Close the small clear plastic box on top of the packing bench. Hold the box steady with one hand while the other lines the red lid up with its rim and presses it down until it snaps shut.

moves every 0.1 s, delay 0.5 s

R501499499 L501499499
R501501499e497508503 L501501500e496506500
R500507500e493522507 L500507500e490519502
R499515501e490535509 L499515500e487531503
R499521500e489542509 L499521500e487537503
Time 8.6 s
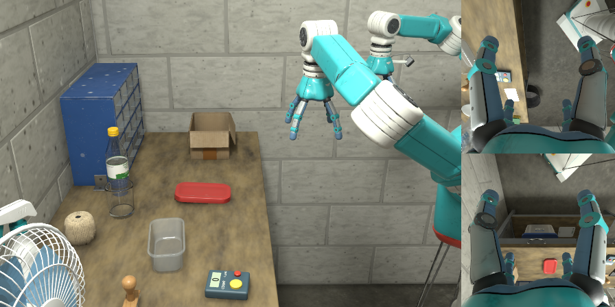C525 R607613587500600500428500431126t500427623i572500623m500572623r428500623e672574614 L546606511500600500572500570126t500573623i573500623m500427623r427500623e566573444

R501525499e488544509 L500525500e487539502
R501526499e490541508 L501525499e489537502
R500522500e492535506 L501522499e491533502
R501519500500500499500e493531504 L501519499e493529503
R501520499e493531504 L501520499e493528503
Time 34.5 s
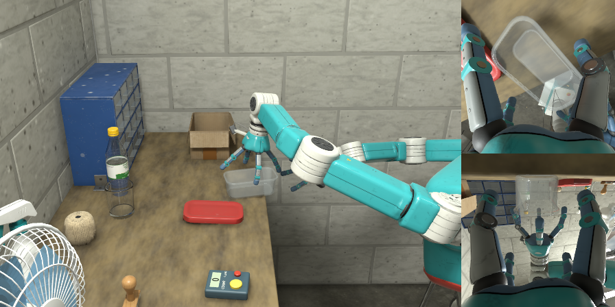C525 R542665578402509481507430429126t500427623i572500623m500572623r428500623e657674622 L512664570483598498481499598122t500569624i591500613m500433624r409500612e548624505

R479498494 L474509462500506497500
R482500495 L479512471i502500498
R487500496 L485511480
R493499498 L493506490
L498501496
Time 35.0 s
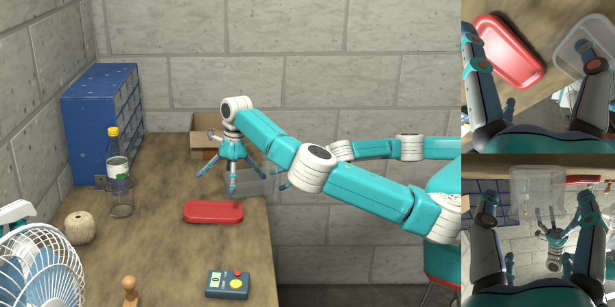C525 R532663577402509480508430429126t500427623i572500623m500572623r428500623e651668616 L496662550492600500497500600124t500569623i593500611m500432623r404500609e545625496

hold
hold
hold
hold
R502498499
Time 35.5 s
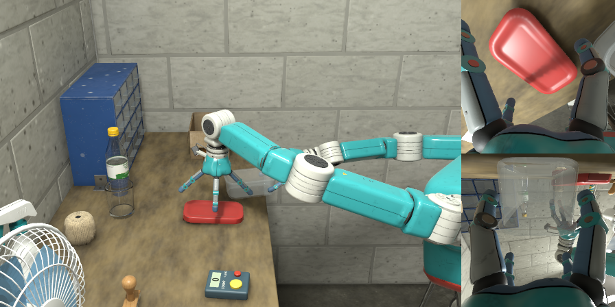C525 R524663575402509480508430429126t500427623i572500623m500572623r428500623e646663607 L487668539494600500501500600124t500569624i596500608m500432623r404500609e543629491

R503498499
hold
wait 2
Rt500508500i492500500m500492500r508500500 L499509499t500492500m500508500
Rt500512500i488500500m500488500r512500500 L496520500t500489500m500511500
Rt500511500i489500500m500489500r511500500 L496524500500499499500t500489499m500511499e498508501
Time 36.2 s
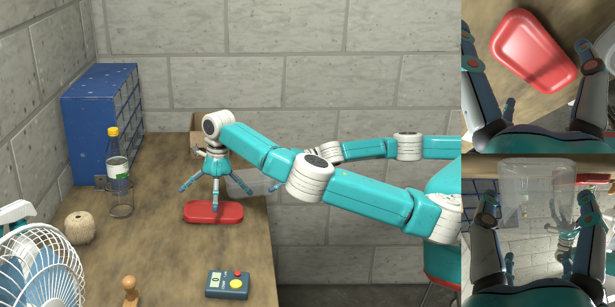C525 R525663575402509480508430429126t500427623i572500623m500572623r428500623e646664608 L487668539493600500501500600124t500569624i597500608m500432623r404500609e543629491

Rt500509499i490500499m500490499r510500499 L498521500t500493499m500510499
R501499499t500500501i498500501m500499501r501500501 L499517500t500495500m500511500
R500501499t500502502i490500502m500494502r506500502 L499514500t500496500m500512500
R500502500t500508503i483500503m500487502r513500502 L500507500t500504501m500504501
R501502500t500510502i482500502m500485501r515500501 L501502500t500499501i497500503m500510500r503500502
R501502500t500513501i479500500m500485499r515500499 Lt500493501i495500504m500516500r505500504
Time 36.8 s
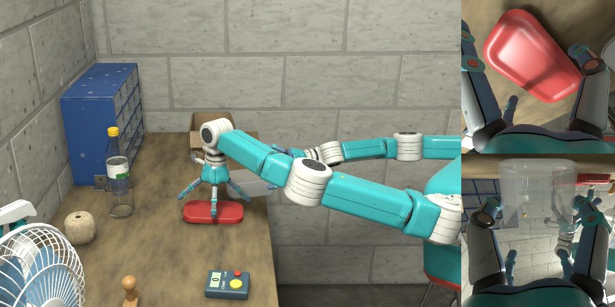C525 R525663575402509480508430429110t500437623i563500623m500561624r439500624e646664608 L485676539494600500500500600101t500557623i597500608m500443623r404500609e542632491

R500503500t500513500i480500500 Lt500489500i495500504r505500504
R500504500 Lt500485500i495500504m500519498r505500504
R500505500t500509501i485500501m500502500r498500500 Lt500484499i495500504r505500504
Rt500506501i490500501m500508500r492500500 Li495500504m500520498r505500504
Rt500504501i493499501m500511500r489500500 Lt500487500i495500504r506500504
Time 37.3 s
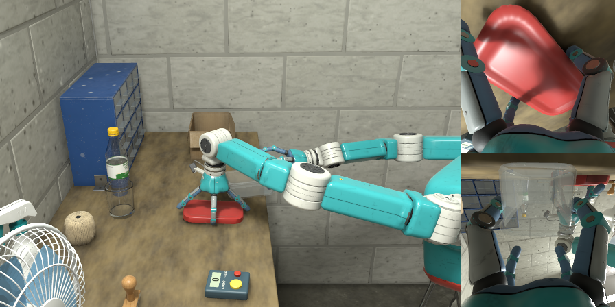C525 R525664575402509480508430429097t500438624i560500624m500549625r451500625e646664607 L485681539494600500500500600096t500558624i596500608m500449623r405500609e541634490

Rt500503501i495499501m500511500r489500500
Rt500502500i497499500m500509499r491500499
Rt500502500i498499500m500507499r493500499
Rt500503501i496499501m500502500r498500500
Rt500508501i489499501m500494500r506500500
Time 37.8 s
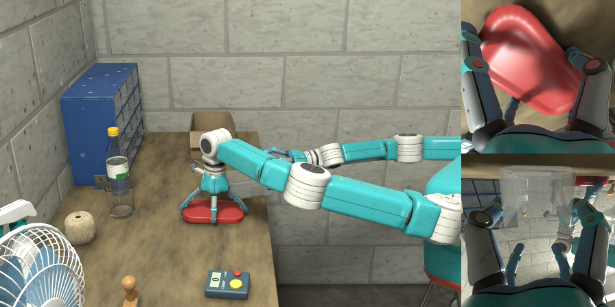C525 R525664575402508480509430429092t500438623i559500624m500543624r457500624e646665607 L485681539494600500500500600092t500556623i592500612m500450623r409500613e541634490

Rt500512502i482499501m500487501r513500501
Rt500513501m500506499r494500499
Rm500507499r493500499
Rm500507499r493500499
Rt500509501i485500501m500507499r493500499
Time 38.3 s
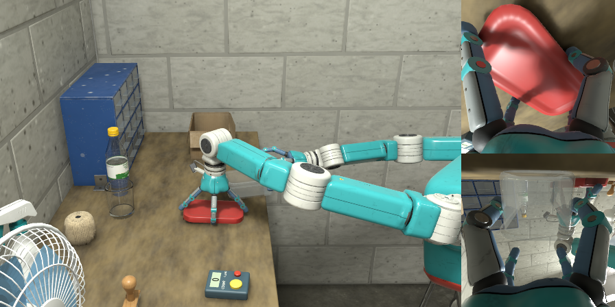C525 R525665575402508480508430429104t500437623i560500624m500555624r445500624e646665607 L485681539494600500500500600092t500556623i592500613m500451623r410500613e541634490

Rm500507499r493500499
Rm500507499r493500499
Rm500507498r493500498
Rm500507498r493500498
Rm500507498r493500498
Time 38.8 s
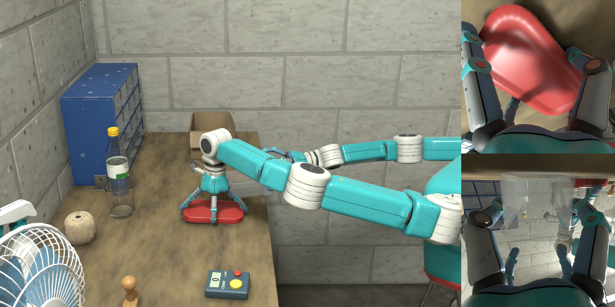C525 R525665575402509480508430429103t500439623i559500624m500556624r444500624e646665607 L485681539494600500500500600092t500556623i592500613m500451623r410500613e541634490

hold
hold
hold
hold
Rm500498502r502500502
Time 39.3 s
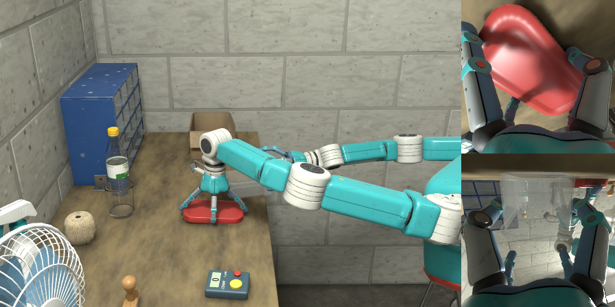C525 R525665575402509480508430429114t500438623i559500624m500566622r434500622e646665607 L485681539494600500500500600092t500556623i592500613m500451623r410500613e541634490

Rm500505499r495500499
Rm500507497r493500497
Rm500507497r493500497
Rm500507497r493500497
Rm500507497r493500497
Rm500506497r494500497
Rm500505498r495500498
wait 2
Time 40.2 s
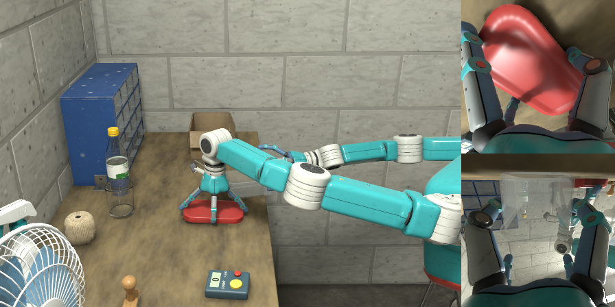C525 R525665575402508480508430429123t500438623i559500624m500575619r425500619e646665607 L485681539494600500500500600092t500556623i592500613m500451623r410500613e541634490

hold
Rm500499502r501500502
Rm500503498r497500498
Rm500504498r496500498
Rm500505497r495500497
hold
Rm500503498r497500498
Rm500503498r497500498
hold
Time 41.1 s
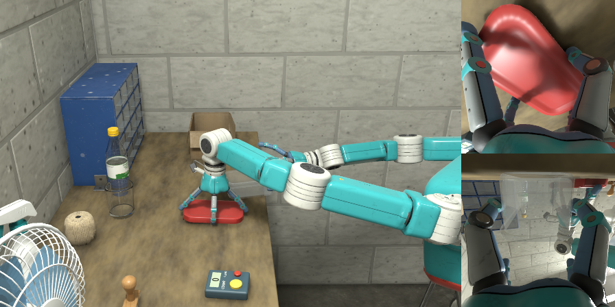C525 R525665575402508480508430429126t500438623i559500624m500584616r416500616e646665607 L485681539494600500500500600092t500556623i592500613m500451623r410500613e541634490

hold
L502491498t500476498i494500504m500532493
L503481497t500464494m500546484
L506470498t500463493m500547483
L510465501500499500500t500463493m500549482
L518466510500496499500
L524472519500493498500t500464493
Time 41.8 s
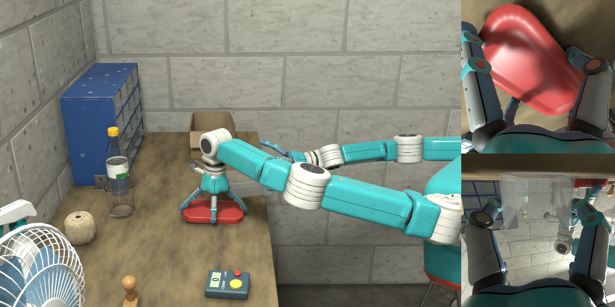C525 R525665575402509480508430429126t500438623i559500624m500590612r410500612e646665607 L485681539494600500500500600092t500556623i592500613m500451623r410500613e541634490

L527482525500490497500
L526491526500489497500
L521497523500491497500
L516497518500493498500
L509498510
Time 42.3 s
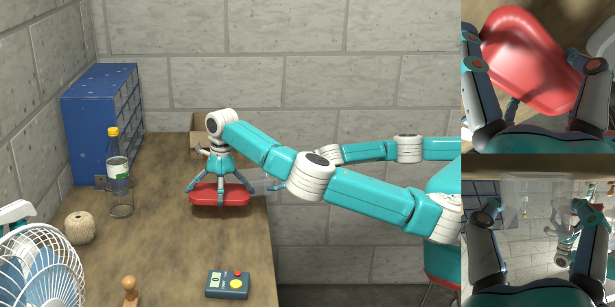C525 R525665575402509480508430429126t500438623i559500624m500590612r410500612e646665607 L491666541495600500496500600091t500555623i591500613m500451623r409500613e543628490

hold
hold
hold
hold
hold
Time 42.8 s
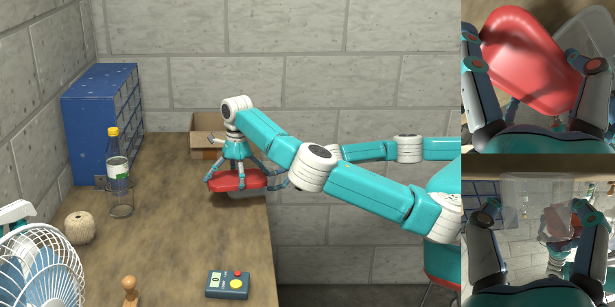C525 R525665575402509480508430429126t500438623i559500624m500590612r410500612e646665607 L503662553500600499479501598091t500555623i591500613m500451623r409500613e545625496

hold
L500499499
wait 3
L498498511501500500500
L497498524502500500500
L499499533503500499500
L503499533504500499500
L512500526505500499500
L520500517505500499500
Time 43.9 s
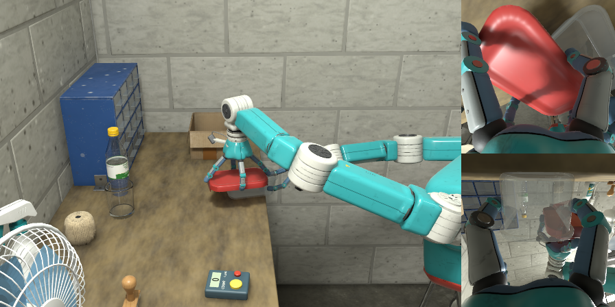C525 R525665575402509480508430429126t500438623i559500624m500590612r410500612e646665607 L503663553500600499480501598091t500555623i591500613m500451623r409500613e545625496

L521500509505500499500
L519500507504500499500
L511503503
L504507500501500500500
L501507499
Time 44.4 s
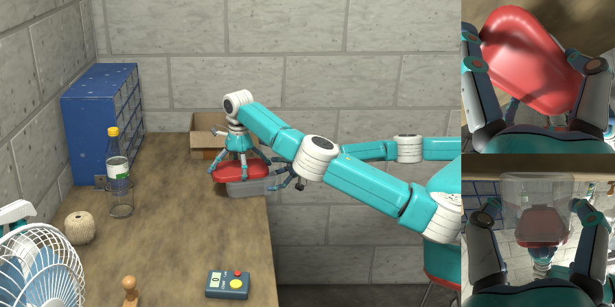C525 R525665575402509480508430429126t500438623i559500624m500590612r410500612e646665607 L506663569502600506480495598091t500555623i591500613m500451623r409500613e550627512

L500505500
L500502503
L499500505
L499499504497500499500
L500500503495500499500
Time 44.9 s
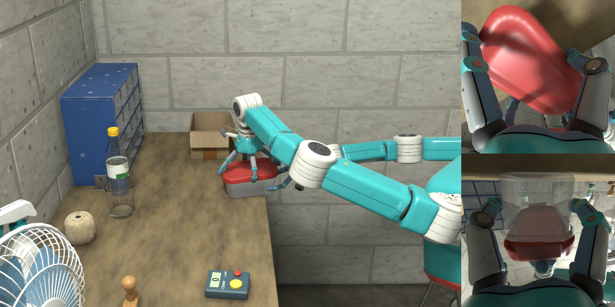C525 R525665575402509480508430429126t500438623i559500624m500590612r410500612e646665607 L512666571503599510480490597091t500555623i591500613m500451623r409500613e547627504

L503500502494500499500
L505500501494500499500
L506499500496500499500
L505499499
L503500499500500501500
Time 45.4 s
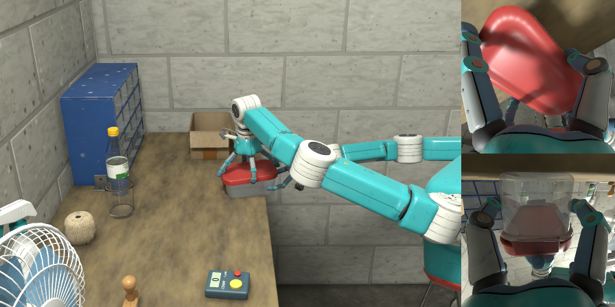C525 R525665575402509480508430429126t500438623i558500624m500590612r410500612e646665607 L512667572504600507480493598090t500554623i591500613m500450623r409500613e547628507

L502501499499500503500
L501503499499500504500
L500503499499500503500
L498502499
L498500499500500501500
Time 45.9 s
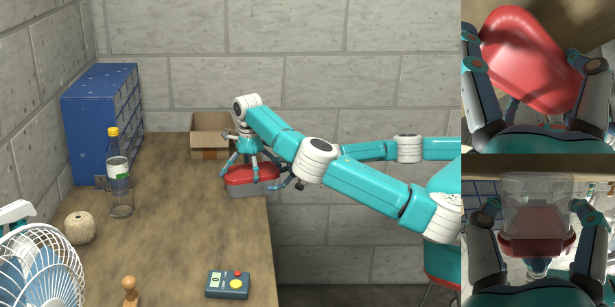C525 R525665575402509480508430429126t500438623i558500624m500590612r410500612e646665607 L514668572504600501480500598090t500554623i592500612m500451623r410500613e549628511

hold
L499499498
hold
hold
L499502499
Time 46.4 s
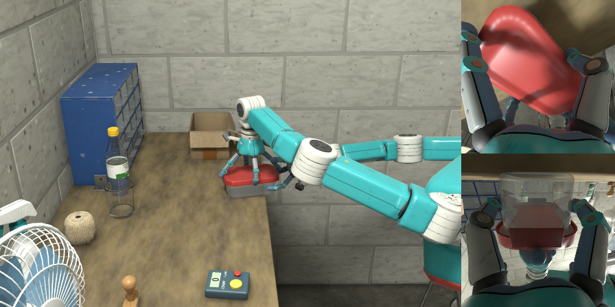C525 R525665575402509480508430429126t500438623i558500624m500590612r410500612e646665607 L513669572500600499480500598090t500554623i591500613m500451623r409500613e549628510

L499504499
L499506499
L499508499
L499510499
L499512499
hold
L499511499
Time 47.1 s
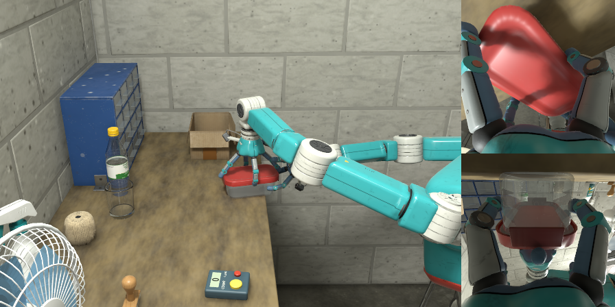C525 R525665575402508480508430429126t500438623i558500624m500590612r410500612e646665607 L513670572499600500480500598090t500554623i591500613m500451623r409500613e548628510

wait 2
Rt500505501i493500501 L499508500
Rt500501500i500500501 L499506500
Rt500498500i502500500m500501499r499500499 L499504499
R502500500t500497501i502500500 L499502499
R509499502t500496501i503500500m500501500r499500500
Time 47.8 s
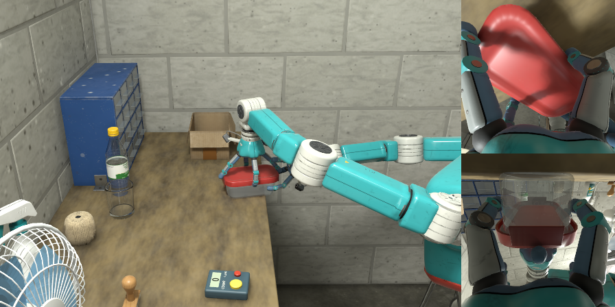C525 R525665575402508480508430429126t500438623i558500624m500590612r410500612e646666607 L513670572499600500480500598091t500555623i592500612m500451623r409500612e548629509

R517497504i503500500m500501500r499500500
R524495505t500498500i503500500m500499501r501500501
R528495506t500497500i509500500m500491507r509500507 L499501499
R530495507t500496499m500486509r514500509 L499493499500501500500
R529496507i507500499m500486509r514500509 L499483499500503500500
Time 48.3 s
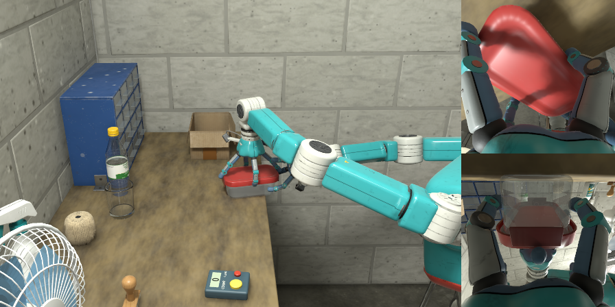C525 R526666575402509480508430429126t500435624i561500624m500591611r409500611e646666607 L513670572499600499480500598090t500555623i591500613m500451623r409500612e548629510

R526496505t500498499m500489506r511500506 L498469493500508500500m500550481
R523495504t500498500m500493504r507500504 L496463485500514501500
R513497502m500495502r505500502 L488474471500520501500
L482489459500524501500
R500499499m500498501r502500501 L479498453499526501500
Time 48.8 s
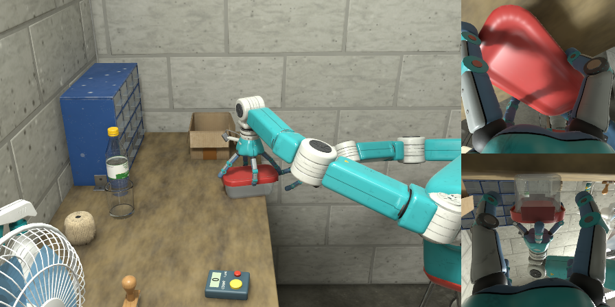C525 R541664578402509480508430429126t500429623i572500624m500581619r419500619e656673621 L512667572500600499481501598090t500555623i591500613m500451623r409500613e549627511

L479499453499527501500
L480499453498527501500
L479500452498527501500
L480500453499527501500e498498469
L480499453499527501500e499500471
